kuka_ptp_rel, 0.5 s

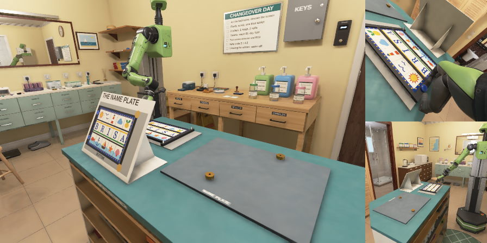R joints 3 36 82 -73 73, 437 -504 29, -1 -1 -100, 33 -95 0, 19, tips 16 24 107, 16 73 112, 6 43 74, -10 40 66. Torso joints 881. Base. Camera 1313 -1171 367, -63 71 -32, 75 66 -3

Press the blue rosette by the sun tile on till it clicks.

PTP_REL {A1 0.27, A2 -0.66, A3 -3.32, A4 4.25, A5 -1.24}
GRIP(17.7)
SET_index({index_x 1.1, index_y -4.2, index_z -4.0})
